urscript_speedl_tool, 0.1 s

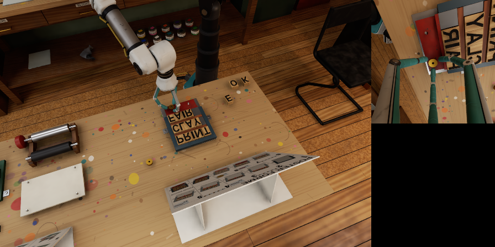R -85 809 616, 3 100 0, -39 1 -92, 34, tips 0 -24 199, 20 12 199, -20 12 199. Base. Camera 839, -2 84 54, 100 3 0

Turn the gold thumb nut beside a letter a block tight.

speedl(in_tool([0.000, -0.001, 0.016, 0.03, 0.02, -1.39]), a=5)
rq_move(206)
set_thumb([0.000, 0.000, 0.000])
set_index([0.000, 0.000, 0.000])
set_middle([0.000, 0.000, 0.000])
set_base([0.000, 0.000, 0.00])
